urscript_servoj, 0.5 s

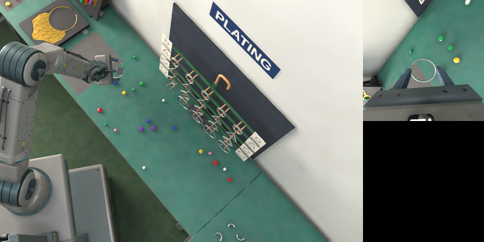R joints 25 42 -13 117 11 -11 57, 492 -362 66, 34 -44 -83, -91 9 -41, 66. Torso joints 503. Base. Camera -181 -359 1485, 28 -15 -95, -21 -97 9
servoj([0.4434, 0.7392, -0.2325, 2.0407, 0.1872, -0.1866, 0.9904])
rq_move(102)
set_torso([0.503])
set_base([0.000, 0.000, 0.0000])

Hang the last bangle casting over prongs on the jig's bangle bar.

servoj([0.6571, 0.8121, -0.2639, 2.2209, 0.0239, -0.8401, 1.0207])
rq_move(126)
set_base([0.000, 0.000, 0.0003])
